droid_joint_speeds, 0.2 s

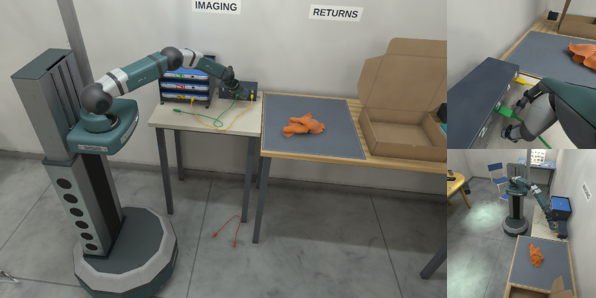R joints -47 72 52 22 63, 563 594 837, -24 53 -81, 95 -2 -30, 21, tips 20 6 124, 21 43 118, 6 40 64. Torso joints 649. Base. Camera 628 -952 1740, -7 77 -64, 99 11 2

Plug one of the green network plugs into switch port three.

[0.00, -0.02, 0.03, -0.01, 0.00, 0.80, 0.000, 0.000, 0.000, -0.002, -0.010, -0.016, 0.000, 0.000, 0.000, 0.000, 0.000, 0.000, 0.00]
